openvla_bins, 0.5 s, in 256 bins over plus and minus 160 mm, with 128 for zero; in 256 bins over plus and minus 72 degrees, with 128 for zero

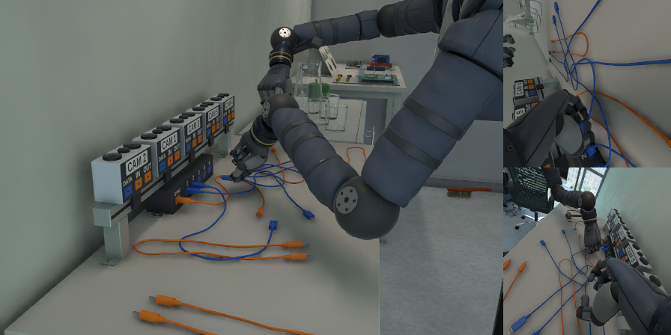R 87 -137 1290, 18 97 17, -47 24 -85, 16, tips 17 25 106, 17 68 108, 7 44 74, -10 41 66, -21 39 59. L -43 31 1102, -69 69 20, -23 5 -97, 0, tips 18 -37 106, 20 -54 108, 6 -45 65, -10 -42 58, -22 -41 52. Base. Camera 397, 1 -95 -31

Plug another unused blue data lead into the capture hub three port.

145 101 197 131 112 128 43 128 128 128 128 128 128 128 128 128 128 128 128 128 128 128 118 134 132 127 127 127 0 128 128 128 128 128 128 128 128 127 129 128 127 128 128 128 128 128 128
